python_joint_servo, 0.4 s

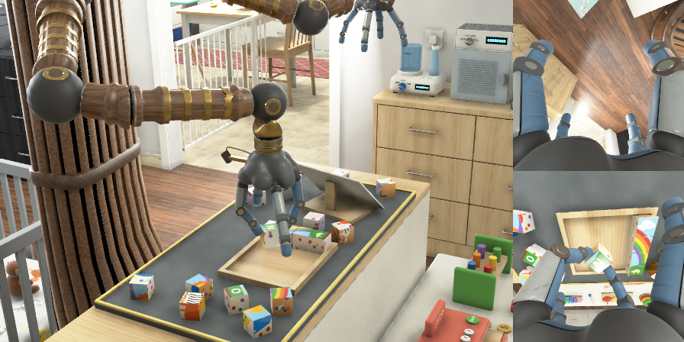R joints 65 70 -100 102 69 -85 4, 639 -370 111, -1 0 -100, 81 59 -1, 36, tips 0 -28 180, 131 0 168, 0 28 180, -132 0 168. L joints 14 65 60 81 -58 -113 9, 575 755 289, 0 0 -100, 0 -100 0, 195, tips 0 110 179, 110 0 179, 0 -110 179, -110 0 179. Torso joints 467. Base. Camera 1180 -1656 801, -38 85 -37, 92 39 -4
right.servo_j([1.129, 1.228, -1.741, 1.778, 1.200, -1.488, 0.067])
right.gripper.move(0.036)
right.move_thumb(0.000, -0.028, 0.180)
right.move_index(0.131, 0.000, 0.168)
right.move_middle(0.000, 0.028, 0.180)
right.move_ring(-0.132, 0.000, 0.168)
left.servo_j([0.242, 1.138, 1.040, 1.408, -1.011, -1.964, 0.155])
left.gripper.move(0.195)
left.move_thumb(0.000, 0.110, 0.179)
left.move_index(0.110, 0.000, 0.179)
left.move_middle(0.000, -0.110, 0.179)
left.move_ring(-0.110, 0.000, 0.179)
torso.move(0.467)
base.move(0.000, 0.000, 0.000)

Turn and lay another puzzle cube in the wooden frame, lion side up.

right.servo_j([0.955, 1.162, -1.621, 1.605, 1.156, -1.539, 0.680])
right.gripper.move(0.021)
right.move_thumb(0.000, -0.023, 0.178)
right.move_index(0.132, 0.000, 0.168)
right.move_middle(0.000, 0.022, 0.177)
left.servo_j([0.243, 1.138, 1.039, 1.410, -1.011, -1.967, 0.153])
